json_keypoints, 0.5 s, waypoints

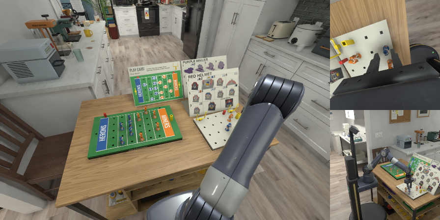R 396 -467 110, 2 -18 -98, -100 -7 -1, 34. Base. Head -14 44. Camera 21 131 726, 70 -18 -69, -25 -97 0
{"arm": {"points": [393.8, -445.4, 227.8, 422.7, -464.8, 109.9, 369.2, -468.5, 109.6]}, "base": [0.0, 0.0, 0.000], "head": [-0.252, 0.761]}

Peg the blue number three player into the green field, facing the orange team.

{"arm": {"points": [392.5, -445.4, 175.4, 421.4, -464.7, 57.5, 367.8, -468.5, 57.2]}}
